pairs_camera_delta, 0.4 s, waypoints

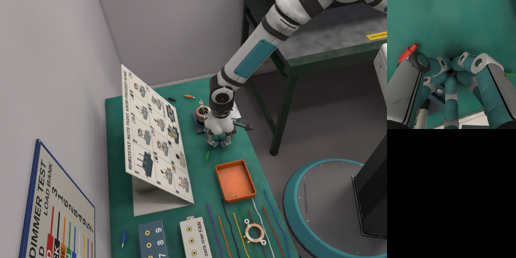R 94 38 1059, 5 62 79, -98 19 -9, 14, tips 0 -14 146, 13 -4 146, 9 12 146, -9 13 146, -14 -4 146. Camera 884, -7 -62 -78

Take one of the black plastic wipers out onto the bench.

position x=+1 y=+1 z=+1 grip=+5 thumb thumb_x=+0 thumb_y=-3 thumb_z=+0 index index_x=+3 index_y=-1 index_z=+0 middle middle_x=+2 middle_y=+3 middle_z=+0 ring ring_x=-2 ring_y=+3 ring_z=+0 little little_x=-3 little_y=-1 little_z=+0
